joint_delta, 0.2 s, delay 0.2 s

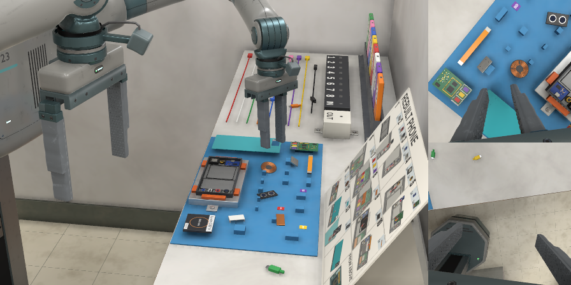R joints 120 54 -93 106 -66 106 -125, 523 -323 314, 0 0 -100, 0 -100 0, 128. L joints 110 65 -119 117 91 -72 26, 531 376 53, 8 -5 -100, -41 -91 1, 39. Torso joints 620. Base. Camera 1047 -1011 768, -39 81 -44, 90 43 -1

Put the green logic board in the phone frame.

R501500500499501501500500 L492471485336550468716500 B500500500
